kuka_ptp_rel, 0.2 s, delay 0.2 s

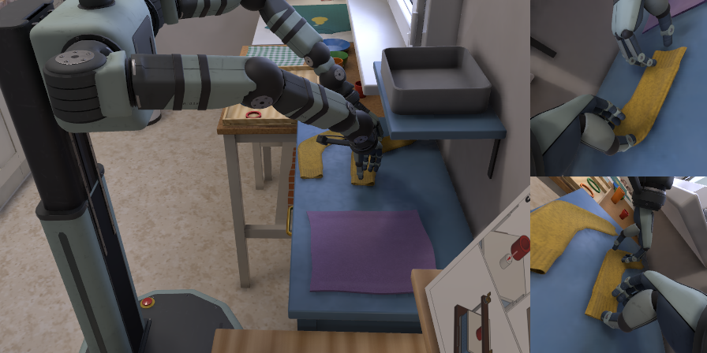R joints 87 -12 29 44 0 -20 -58, 591 89 811, 1 -1 -100, 47 88 0, 28, tips 13 19 104, 18 59 105, 3 59 105, -10 60 102. L joints 93 32 38 72 7 -1 -65, 610 228 803, 1 0 -100, -90 44 -1, 28, tips 13 -19 104, 18 -60 105, 3 -60 105, -10 -60 102. Torso joints 766. Base. Camera 408 -991 1537, -5 83 -56, 100 2 -6

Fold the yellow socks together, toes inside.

R: PTP_REL {A1 -0.59, A2 -0.17, A3 -0.13, A4 -0.83, A5 -0.06, A6 -0.25, A7 -0.09}
R: GRIP(27.8)
L: PTP_REL {A1 -0.31, A2 -0.16, A3 0.01, A4 -0.40, A5 -0.16, A6 -0.09, A7 0.01}
L: GRIP(27.9)
